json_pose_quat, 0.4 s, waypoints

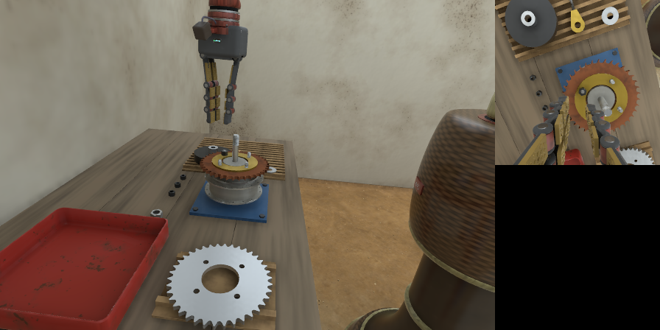R 690 157 204, 1 1 -100, -100 9 -1, 22. Camera 465 744 356, 23 -89 -40, -96 -28 6
{"arm": {"position": [0.690, 0.157, 0.204], "rotation": [0.006, -0.674, 0.738, 0.000], "gripper": 0.022}}

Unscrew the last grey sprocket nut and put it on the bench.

{"arm": {"position": [0.681, 0.151, 0.145], "rotation": [-0.001, -0.580, 0.815, 0.004]}}
